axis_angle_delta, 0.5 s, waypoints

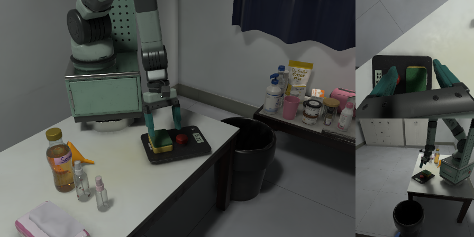R 283 188 534, 31 8 -95, 33 -94 3, 82. Camera 1146 102 1099, -84 13 -52, 15 99 -1

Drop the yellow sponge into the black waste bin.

position: -1.0 -0.1 -3.1; rotation: 0.19 -0.12 -0.97 10.8
